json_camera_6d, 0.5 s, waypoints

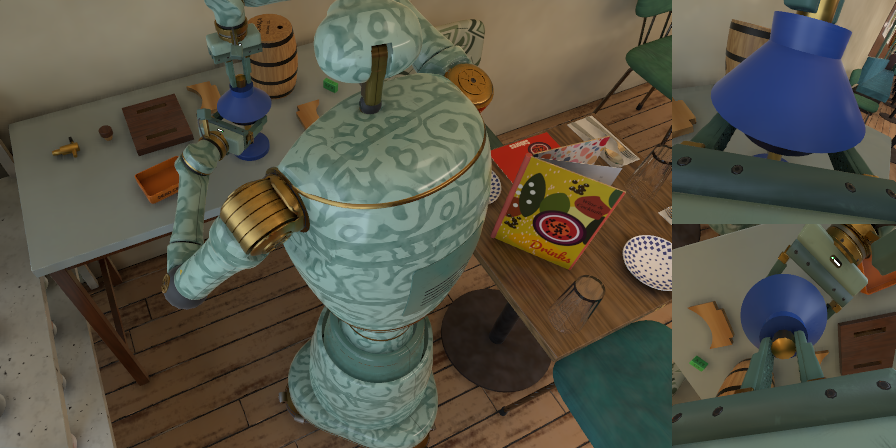R -224 -339 1245, -1 59 80, -90 35 -27, 25. L -225 -275 1329, 44 -67 60, 90 37 -25, 90. Base. Camera 1850, 2 -59 -81
{"right": {"position": [-0.224, -0.339, 1.245], "rotation": [0.440, 0.726, -0.529, -0.898, 0.346, -0.272], "gripper": 0.025}, "left": {"position": [-0.225, -0.275, 1.329], "rotation": [0.051, -0.647, -0.761, 0.895, 0.367, -0.252], "gripper": 0.090}, "base": [0.000, 0.000, 0.000]}

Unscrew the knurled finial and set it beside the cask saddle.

{"right": {"position": [-0.224, -0.340, 1.245], "rotation": [0.475, 0.715, -0.513, -0.880, 0.371, -0.297], "gripper": 0.040}, "left": {"position": [-0.225, -0.275, 1.328], "rotation": [0.051, -0.644, -0.763, 0.894, 0.371, -0.253], "gripper": 0.079}, "base": [0.000, 0.000, 0.000]}
